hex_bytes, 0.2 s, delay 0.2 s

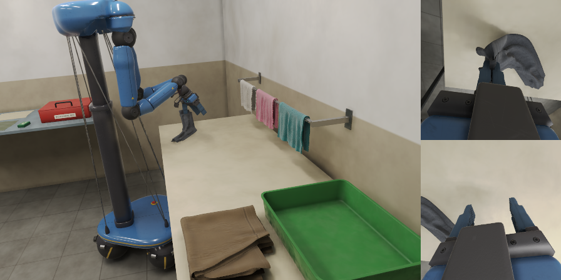R -94 505 1777, 52 85 11, 51 -20 -84, 70. L -220 588 2104, 2 99 -10, 29 -10 -95, 7. Base. Camera 702, -3 36 93, 100 7 0

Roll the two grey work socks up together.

80080080080080080041F800800800800800800FFE800800800
